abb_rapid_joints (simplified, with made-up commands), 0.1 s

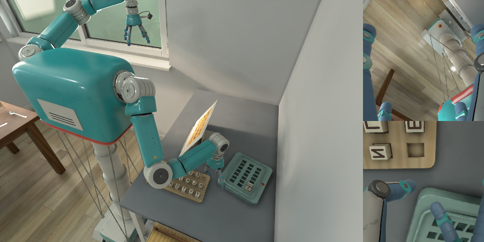R joints -30 22 39 109 36 -97 12, 102 -584 79, -1 0 -100, 70 -72 -1, 29, tips 0 -21 123, 95 0 110, 0 21 124, -96 0 109. L joints 115 24 -68 70 -67 104 -16, 418 -16 567, 0 0 -100, 0 -100 0, 126, tips 0 73 123, 73 0 123, 0 -73 123, -73 0 123. Torso joints 673. Base. Camera -476 -656 894, 70 30 -65, 39 -92 0
T_ROB_R: MoveAbsJ [-30.2,22.4,39.0,108.6,36.0,-97.5,11.9], v10, fine, tool0;
T_ROB_R: g_MoveTo 28.7;
T_ROB_R: Set_thumb [0.0,-21.0,123.4];
T_ROB_R: Set_index [94.9,0.0,109.8];
T_ROB_R: Set_middle [0.0,21.2,123.8];
T_ROB_R: Set_ring [-96.3,0.0,108.5];
T_ROB_L: MoveAbsJ [115.3,24.4,-68.2,69.5,-66.9,104.0,-15.7], v10, fine, tool0;
T_ROB_L: g_MoveTo 126.1;
T_ROB_L: Set_thumb [0.0,72.7,123.1];
T_ROB_L: Set_index [72.8,0.0,123.1];
T_ROB_L: Set_middle [0.0,-72.8,123.1];
T_ROB_L: Set_ring [-72.8,0.0,123.1];
Set_torso [672.8];
Set_base [0.0,0.0,0.0];

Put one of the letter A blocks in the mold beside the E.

T_ROB_R: MoveAbsJ [-34.2,19.9,34.1,116.1,35.4,-96.9,8.4], v300, fine, tool0;
T_ROB_R: g_MoveTo 29.0;
T_ROB_R: Set_thumb [0.0,-21.2,123.4];
T_ROB_R: Set_index [96.2,0.0,108.9];
T_ROB_R: Set_middle [0.0,21.3,123.9];
T_ROB_R: Set_ring [-96.4,0.0,108.8];
T_ROB_L: MoveAbsJ [115.3,24.4,-68.2,69.6,-66.9,103.9,-15.7], v10, fine, tool0;
Set_base [0.1,0.0,0.0];
